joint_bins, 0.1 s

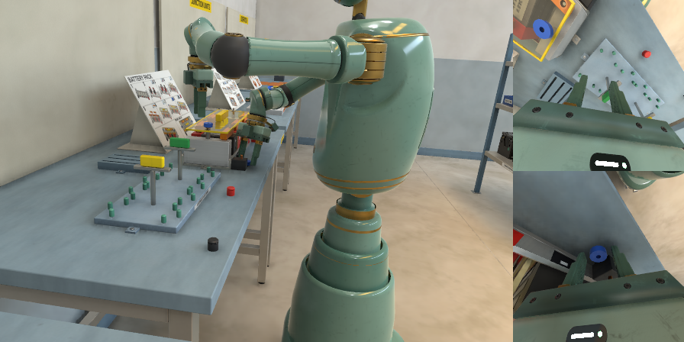R joints 59 31 -80 119 79 -95 -128, 373 -40 19, 14 27 -95, -87 49 1, 46. L joints 95 32 -81 98 131 -121 -43, 488 133 203, 1 -1 -100, -50 87 -1, 40. Torso joints 344. Base. Camera 153 1243 397, 14 -94 -30, -99 -16 5

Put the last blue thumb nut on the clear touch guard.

128 128 128 128 127 128 128 40 128 128 128 128 128 128 128 93 128 128 128 128
